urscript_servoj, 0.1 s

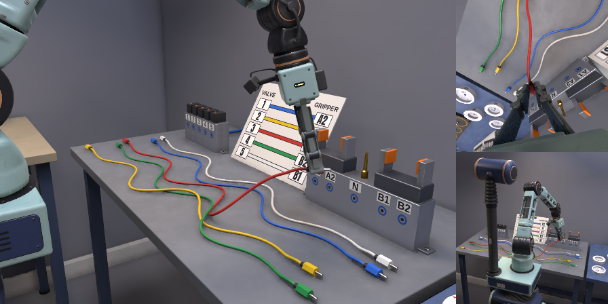R joints -8 31 -23 99 2 40 23, 570 -139 154, 16 -21 -96, 57 82 -8, 15. Torso joints 393. Base. Camera 16 -695 422, 52 80 -31, 84 -54 0
servoj([-0.1393, 0.5409, -0.3948, 1.7329, 0.0324, 0.6992, 0.3944])
rq_move(227)
set_torso([0.393])
set_base([0.000, 0.000, 0.0000])

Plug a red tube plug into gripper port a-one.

servoj([-0.1295, 0.5379, -0.3780, 1.7394, 0.0385, 0.6858, 0.3693])
rq_move(255)
